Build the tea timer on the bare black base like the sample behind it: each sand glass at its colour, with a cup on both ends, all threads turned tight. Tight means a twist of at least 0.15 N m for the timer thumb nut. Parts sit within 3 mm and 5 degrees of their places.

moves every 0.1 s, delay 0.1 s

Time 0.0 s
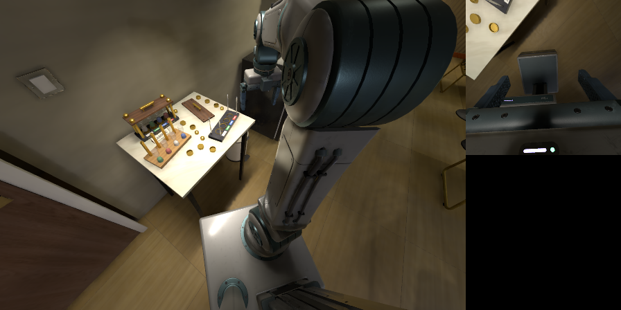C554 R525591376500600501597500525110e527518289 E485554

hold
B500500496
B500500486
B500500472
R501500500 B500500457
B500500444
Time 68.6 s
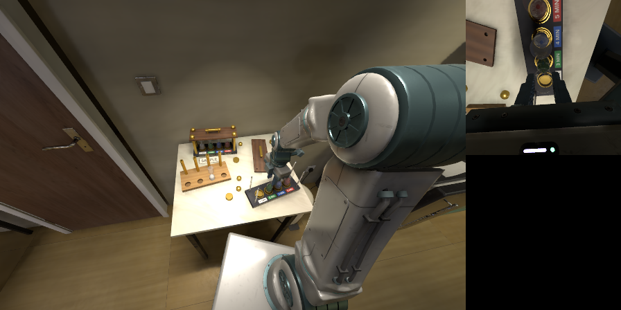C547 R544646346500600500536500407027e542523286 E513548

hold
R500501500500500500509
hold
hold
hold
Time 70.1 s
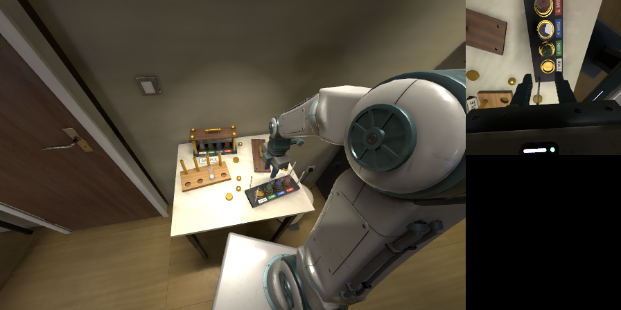C547 R535629349500600500536500407040e542521277 E513548

R451496514
R450502514
R450503514
R450504514
R450505514
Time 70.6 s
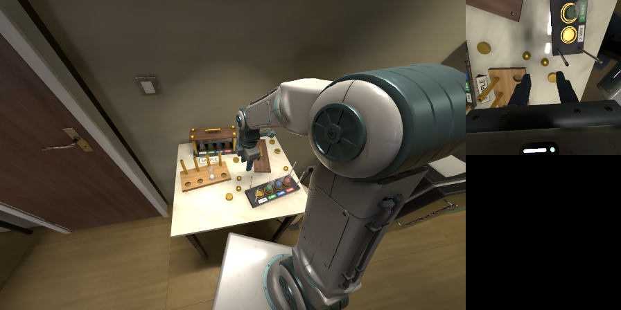C547 R509629356500600500536500407040e535524286 E513548

R450505514
R450506514
R451509514
R453513513
R462518511
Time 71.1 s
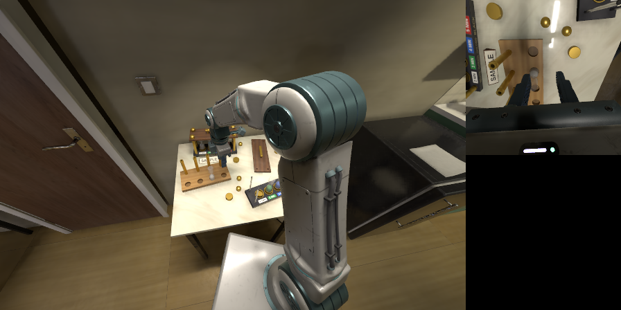C547 R484633363500600500536500407040e523530298 E513548

R472521507
R485520504
R494516501
R500509500
R501503500
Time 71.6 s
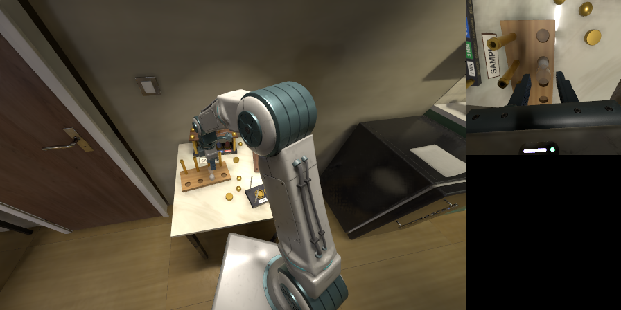C547 R476642365500600500536500407040e517535303 E513548

hold
hold
R496494499
R493491498
R493497498
R498507499
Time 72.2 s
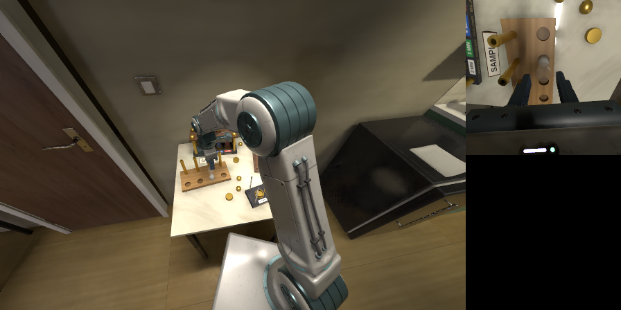C547 R474640364500600500536500407040e517535303 E513548

R500508500
hold
hold
R500504500
R500509500
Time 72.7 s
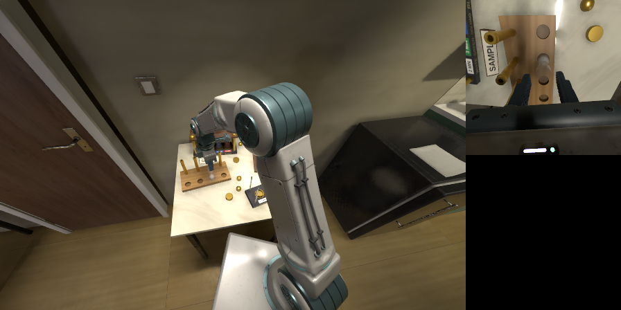C547 R474642364500600500536500407040e516536304 E513548

R500514500
R500517500
R500516500
R500513499
R500508499
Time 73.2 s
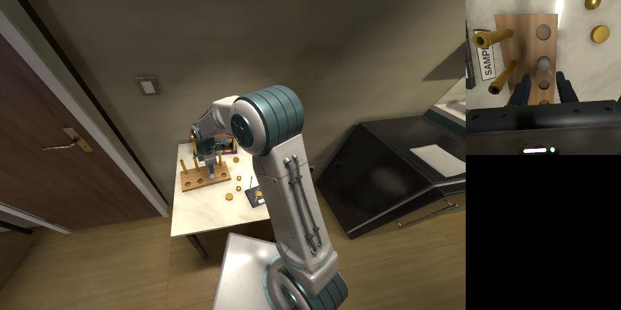C547 R474649364500600500536500407040e514539307 E513548

R501505500
hold
hold
R500499500500500500485
hold
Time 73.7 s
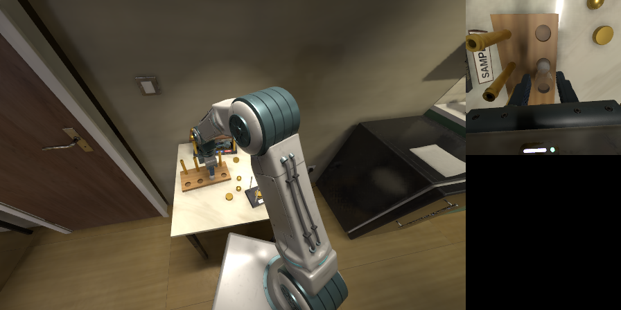C547 R474651364500600500536500407037e514539307 E513548

hold
hold
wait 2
R500490500
R500478499
R503463498
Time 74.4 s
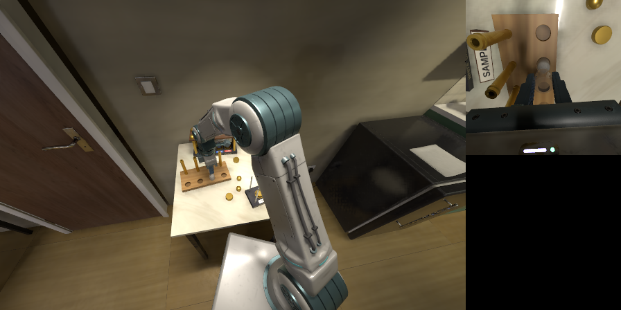C547 R474647364500600500536500407027e515537305 E513548

R508455497
R517451494
R526452490
R535457487
R541462484
